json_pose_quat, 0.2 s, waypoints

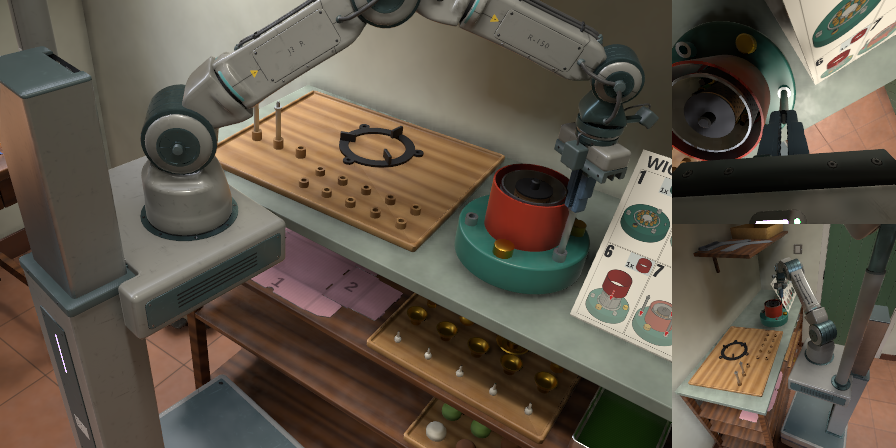R 489 -482 190, 1 0 -100, -36 -93 0, 7. Base. Camera -450 -823 786, 59 55 -59, 71 -71 4
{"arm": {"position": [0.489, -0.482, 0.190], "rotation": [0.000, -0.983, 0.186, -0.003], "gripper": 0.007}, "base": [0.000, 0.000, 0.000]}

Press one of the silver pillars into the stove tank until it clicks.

{"arm": {"position": [0.489, -0.482, 0.185], "gripper": 0.000}}
